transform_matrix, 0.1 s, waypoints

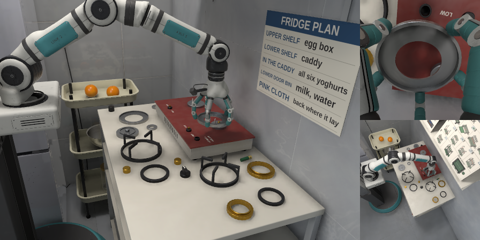R 716 -165 158, -1 0 -100, 67 74 -1, 114, tips 0 -68 147, 62 -21 147, 38 51 146, -38 52 147, -64 -21 146. Base. Camera 242 -1101 626, 31 85 -42, 94 -33 2
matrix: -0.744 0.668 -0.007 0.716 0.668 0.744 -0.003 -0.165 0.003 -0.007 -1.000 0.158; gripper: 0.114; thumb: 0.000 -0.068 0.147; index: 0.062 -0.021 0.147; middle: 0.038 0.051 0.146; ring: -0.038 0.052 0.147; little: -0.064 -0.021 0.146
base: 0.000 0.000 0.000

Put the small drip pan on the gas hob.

matrix: -0.749 0.663 -0.001 0.768 0.663 0.749 0.006 -0.109 0.005 0.003 -1.000 0.138; gripper: 0.100; thumb: 0.000 -0.051 0.146; index: 0.037 -0.011 0.144; middle: 0.022 0.029 0.143; ring: -0.023 0.031 0.144; little: -0.038 -0.012 0.144
